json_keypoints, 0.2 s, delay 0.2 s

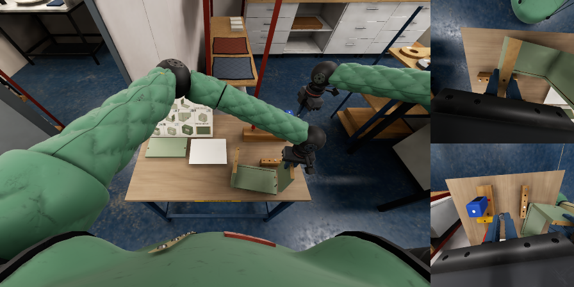R 702 -411 294, 0 1 -100, -99 -16 0, 11. L 478 -336 193, 0 0 -100, 18 98 0, 16. Base. Head 0 54. Camera 138 -10 859, 57 0 -82, 0 -100 -1
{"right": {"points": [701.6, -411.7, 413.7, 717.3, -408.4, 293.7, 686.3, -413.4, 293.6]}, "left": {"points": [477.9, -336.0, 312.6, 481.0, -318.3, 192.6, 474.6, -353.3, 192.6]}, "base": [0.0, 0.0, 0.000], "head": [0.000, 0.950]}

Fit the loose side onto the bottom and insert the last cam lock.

{"right": {"points": [701.7, -411.5, 413.8, 711.9, -409.0, 293.8, 691.7, -412.2, 293.8]}, "left": {"points": [482.3, -324.7, 304.6, 483.0, -314.6, 184.6, 479.5, -334.2, 184.6]}}
